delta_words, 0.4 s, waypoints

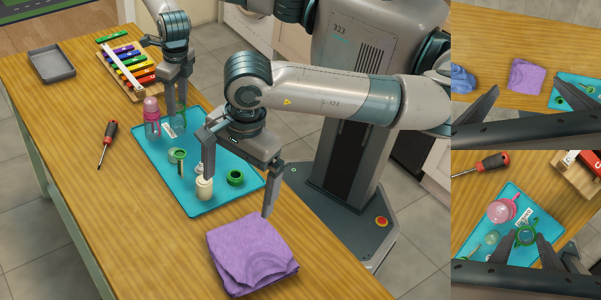R -99 899 1061, 0 100 0, 46 0 89, 50. L 53 699 584, 0 100 0, -77 0 63, 128. Camera 1002, 3 71 70, 100 -4 0

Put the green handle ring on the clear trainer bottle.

R down 11 tipaway 0 open 13 L right 0 tipaway 0
